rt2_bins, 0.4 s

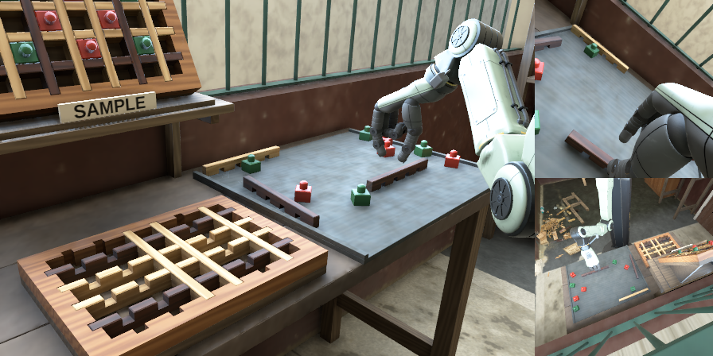R 562 27 81, -1 1 -100, 80 60 0, 15, tips 19 32 149, 20 80 150, 8 52 89, -14 48 80. Base. Camera -332 433 393, 92 -14 -37, -15 -99 3

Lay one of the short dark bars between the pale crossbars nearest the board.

0 143 106 112 128 128 112 223 128 128 128 128 128 128 128 128 128 128 128 128 128 128 128
